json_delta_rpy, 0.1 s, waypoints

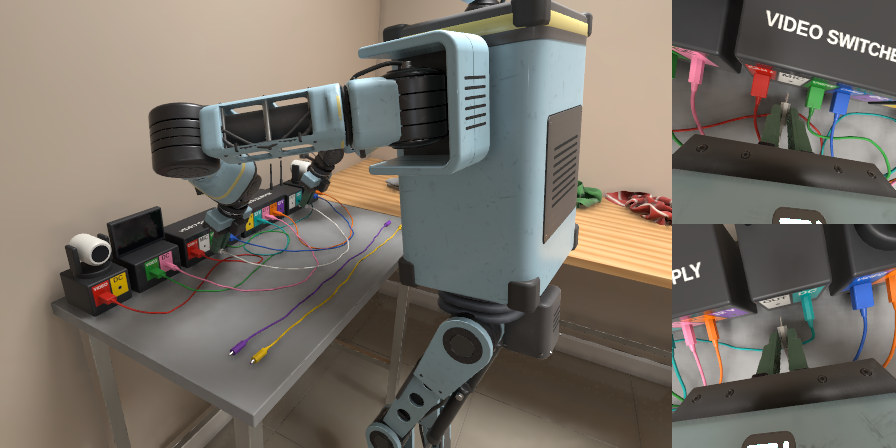R 590 -139 853, 42 8 -90, 18 -98 0, 11. L 523 248 853, 42 7 -90, 17 -98 0, 11. Base. Camera -282 781 1320, 57 -72 -39, -77 -64 4

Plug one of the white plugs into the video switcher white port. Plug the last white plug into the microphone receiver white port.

{"right": {"position": {"x": -0.7, "y": 0.0, "z": -0.7}, "rotation": {"roll": 0.0, "pitch": 0.1, "yaw": 0.0}, "grip": 0.00}, "left": {"position": {"x": -0.7, "y": -0.3, "z": -0.5}, "rotation": {"roll": 0.0, "pitch": 0.0, "yaw": 0.2}, "grip": 0.00}, "base": {"forward": 0.3, "left": 0.1, "turn_left": 0.0}}
